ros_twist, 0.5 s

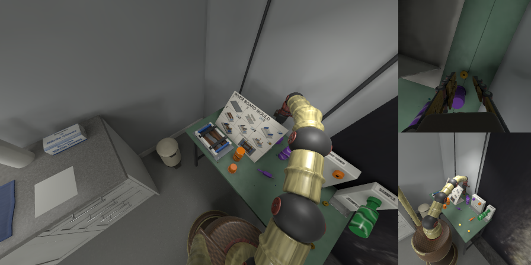R 808 223 78, -1 -1 -100, 98 19 -1, 44. Base. Camera 34 242 878, 41 37 -84, 67 -74 0

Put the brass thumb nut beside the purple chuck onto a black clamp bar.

twist: {linear: {x: -0.003, y: -0.004, z: -0.096}, angular: {x: 0.00, y: 0.00, z: 0.00}}
gripper: {position: 0.044}
cmd_vel: {linear: {x: 0.000, y: 0.000}, angular: {z: 0.000}}
